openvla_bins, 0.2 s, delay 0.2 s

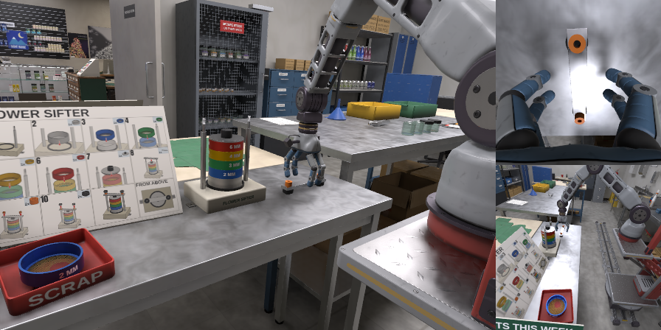R 179 39 1049, -6 95 29, -59 -27 76, 83, tips 19 -50 147, 18 49 147, -18 50 147, -18 -49 146. Base. Camera 382, 6 -95 -29

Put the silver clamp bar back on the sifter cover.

128 131 129 128 128 128 116 128 132 128 128 122 128 128 122 128 128 133 128 128 128 128
